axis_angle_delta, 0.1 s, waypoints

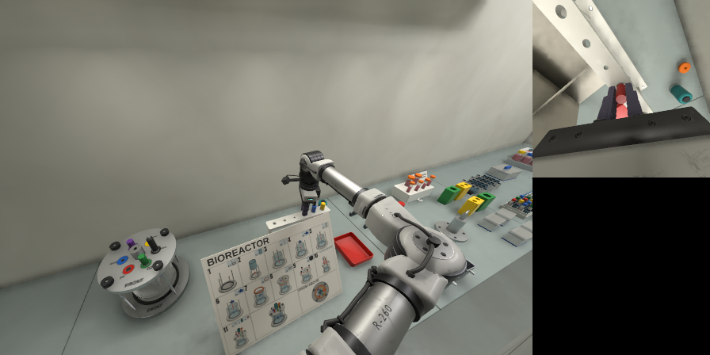R 690 -353 190, -1 0 -100, 93 -37 -1, 16. Base. Camera 253 -30 700, 78 -28 -56, -34 -94 0

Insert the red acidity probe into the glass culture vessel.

position: 0.0 0.0 1.5; gripper: 0.0
base: 0.0 -0.1 0.0
